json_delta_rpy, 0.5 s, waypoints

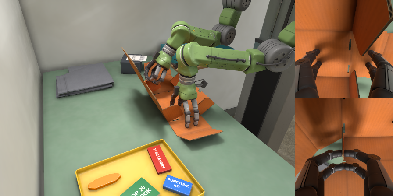R 526 -97 76, 56 1 -83, -2 100 0, 0, tips 19 -8 130, 18 6 131, -18 6 130, -18 -6 130. L 448 103 15, 0 0 -100, -1 100 0, 122, tips 18 69 147, 18 -69 147, -18 -70 147, -18 69 146. Base. Camera 806 719 540, -26 -80 -54, -95 32 0

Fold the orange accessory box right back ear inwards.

{"right": {"position": {"x": -27.2, "y": 0.6, "z": -18.0}, "rotation": {"roll": 0.2, "pitch": -3.3, "yaw": 0.0}, "grip": 0.01, "thumb": {"thumb_x": -0.1, "thumb_y": 10.4, "thumb_z": -6.9}, "index": {"index_x": 0.0, "index_y": -17.4, "index_z": -12.6}, "middle": {"middle_x": 0.0, "middle_y": -16.9, "middle_z": -11.5}, "ring": {"ring_x": 0.0, "ring_y": 16.9, "ring_z": -11.5}}, "left": {"position": {"x": -3.8, "y": 1.3, "z": -10.0}, "rotation": {"roll": 0.1, "pitch": 0.3, "yaw": -0.2}, "grip": 0.85, "thumb": {"thumb_x": -0.4, "thumb_y": -2.0, "thumb_z": 0.8}, "index": {"index_x": 0.0, "index_y": 7.9, "index_z": 2.1}, "middle": {"middle_x": 0.0, "middle_y": 0.9, "middle_z": -0.1}, "ring": {"ring_x": 0.0, "ring_y": -0.4, "ring_z": 0.6}}, "base": {"forward": 0.0, "left": 0.5, "turn_left": 0.0}}
